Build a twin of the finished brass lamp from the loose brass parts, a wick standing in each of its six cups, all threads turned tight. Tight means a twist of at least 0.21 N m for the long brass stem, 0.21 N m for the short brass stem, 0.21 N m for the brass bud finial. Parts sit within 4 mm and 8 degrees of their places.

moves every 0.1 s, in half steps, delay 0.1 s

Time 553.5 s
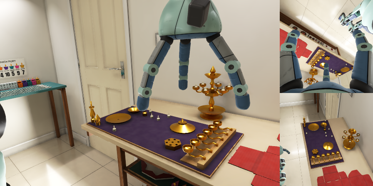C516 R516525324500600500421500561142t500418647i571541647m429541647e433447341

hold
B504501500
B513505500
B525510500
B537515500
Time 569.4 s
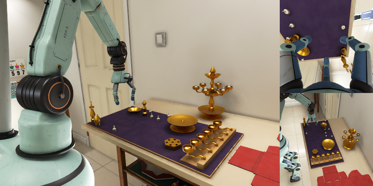C516 R466570483502600500401502487086t500448647i544525647m456526647e442451422

R383484537
R384482536
R391486535
R399496534
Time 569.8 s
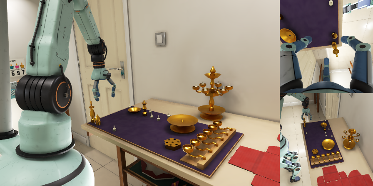C516 R441566491502600500401502487087t500448647i545526647m456526647e436451424

R435516521
R468532512
R491524504
hold
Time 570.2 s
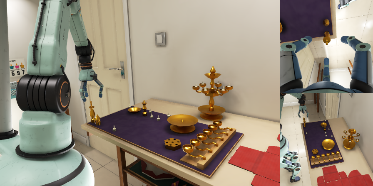C516 R429570495501600499401501487087t500448647i545526647m456526647e433453429

hold
R500500500
hold
hold
hold
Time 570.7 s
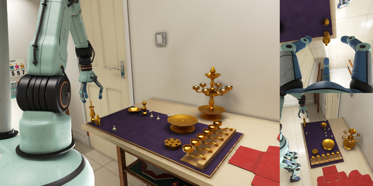C516 R429570495501600500401501487087t500448647i545526647m456526647e433453429

R500518500501500502500t500511500i490494500m510494500
R500538500
R501554502t500512499i490494500m510494500
R500564500t500513500i489494500m510494500
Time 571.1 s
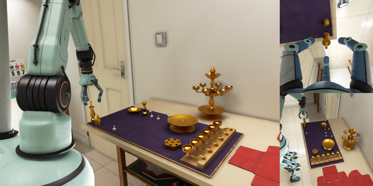C516 R429578495500600500401500487066t500459647i536520647m465521647e434455433

R501564497t500513500i489494500m511494500
R502560499t500512500i489494500m511494500
R500546500t500513500i489494500m511494500
R500532500t500513500i489493500m511493500
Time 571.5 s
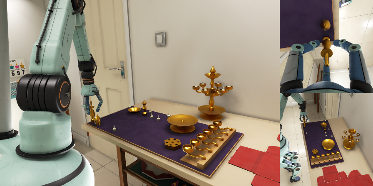C516 R429590495500600500401500487036t500475647i523513647m477514647e434460442

R500516500t500504498i496497498m504497498
Rt500511494i485491492m515491492
R499502498t500522487i473484481m526485482
Rt500529483i466481474m534481474
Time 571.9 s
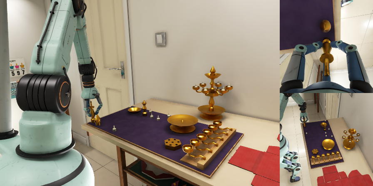C516 R429593495500600500401500487024t500481646i518510645m482510645e434461443

Rm533481475
Ri467481475
hold
hold
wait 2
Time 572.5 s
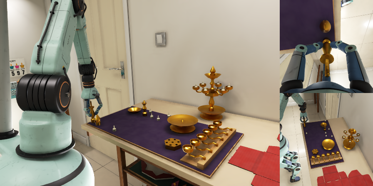C516 R429593495500600500401500487023t500482645i517510645m483510645e434461443

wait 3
R502470499
R507440497
R533420489
R564418481
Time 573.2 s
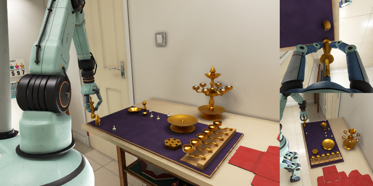C516 R432582494500600500401500487023t500482645i517510645m483510645e435456435

R592436475
R607464470500498500500
R615484467
R618494465
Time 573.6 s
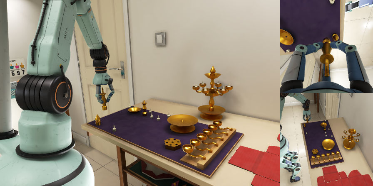C516 R454573488499600501401499486023t500482645i517510645m483510645e441452425

R623498465499498498500
R623500465
R620500464499498498500
R618500465499498498500
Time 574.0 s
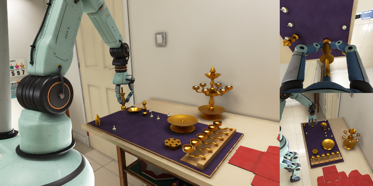C516 R480573480499600500401499485023t500482645i517510645m482510645e448453423

R620500464499498498500
R621500466499498498500
R621500466
R621500466499498498500
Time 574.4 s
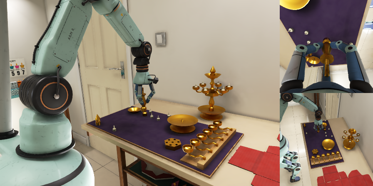C516 R506573472499600500401499483023t500482645i517510645m482510645e459457424

R623500465
R620500464501498497500
R612502466
R601504471499498498500
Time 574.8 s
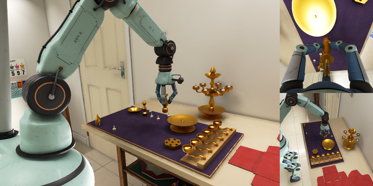C516 R532573464499600501402499482023t500482645i517510645m482510645e471464424

R574514479
R542522487
R515516495
hold
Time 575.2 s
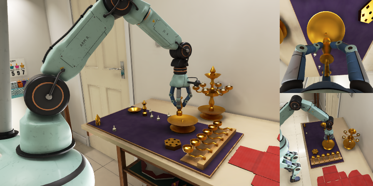C516 R543576461499600500402499481023t500482645i517510645m482510645e479469425

hold
R501498502
hold
R500498500
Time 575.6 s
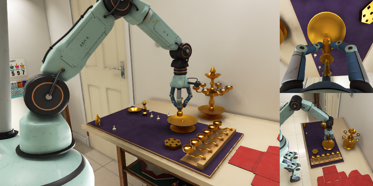C516 R543576461500600500402500481023t500482645i517510645m482510645e479469425

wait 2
R501498497
R503500497
R504502494
R506504493
R506502493499498498500
